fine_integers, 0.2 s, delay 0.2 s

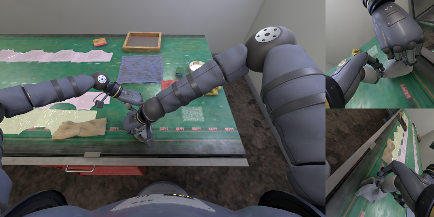R 379 114 958, 17 -7 -98, 0 100 -7, 0, tips 16 42 123, 23 55 125, 6 55 125, -11 43 56, -22 42 51. L 474 119 957, -9 -13 -99, 1 99 -13, 0, tips 16 -44 122, 24 -55 125, 6 -53 123, -10 -43 56, -22 -42 51. Base. Head 0 55. Camera 123 0 1498, 57 0 -82, 0 -100 0
37936,11443,95759,-43,29666,-1048,0,1561,4154,12251,2322,5488,12494,611,5473,12472,-1058,4326,5577,-2210,4223,5093,47432,11905,95680,-302,-30502,1936,0,1562,-4391,12200,2403,-5478,12477,576,-5296,12303,-998,-4319,5600,-2218,-4219,5128,0,0,0,6,9604

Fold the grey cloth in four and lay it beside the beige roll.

37937,13793,94721,-62,29603,-1309,0,1598,4572,12109,2295,5161,12345,596,5197,12335,-1079,4351,5545,-2167,4220,5091,47413,14243,94658,-313,-30461,2439,0,1721,-5782,11599,2200,-4642,12153,586,-4750,12016,-1006,-4323,5609,-2185,-4220,5131,0,0,2,3,9602
